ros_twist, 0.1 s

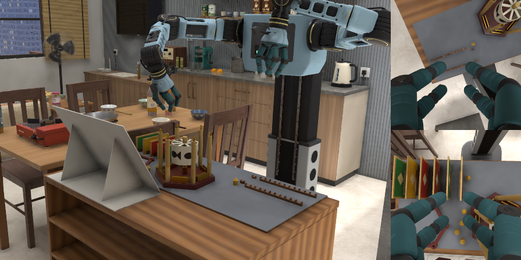R 441 -235 252, -44 -4 -90, -3 100 -3, 21, tips 19 -19 130, 19 17 130, -19 18 130, -19 -18 130. L 409 186 423, 16 -6 -98, -35 -94 0, 24, tips 19 20 131, 19 -20 131, -19 -20 131, -19 20 131. Base. Camera 1582 962 590, -71 -66 -25, -68 73 2

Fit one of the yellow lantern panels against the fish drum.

right_twist: {linear: {x: 0.001, y: -0.079, z: -0.162}, angular: {x: -0.24, y: -0.04, z: 0.34}}
right_gripper: {position: 0.014}
right_thumb: {thumb_x: 0.000, thumb_y: 0.031, thumb_z: -0.003}
right_index: {index_x: 0.000, index_y: -0.051, index_z: -0.011}
right_middle: {middle_x: 0.000, middle_y: -0.051, middle_z: -0.011}
right_ring: {ring_x: 0.000, ring_y: 0.055, ring_z: -0.010}
left_twist: {linear: {x: 0.000, y: 0.000, z: 0.000}, angular: {x: 0.00, y: 0.00, z: 0.00}}
left_gripper: {position: 0.024}
left_thumb: {thumb_x: 0.000, thumb_y: 0.000, thumb_z: 0.000}
left_index: {index_x: 0.000, index_y: 0.000, index_z: 0.000}
left_middle: {middle_x: 0.000, middle_y: 0.000, middle_z: 0.000}
left_ring: {ring_x: 0.000, ring_y: 0.000, ring_z: 0.000}
cmd_vel: {linear: {x: 0.000, y: 0.000}, angular: {z: 0.00}}
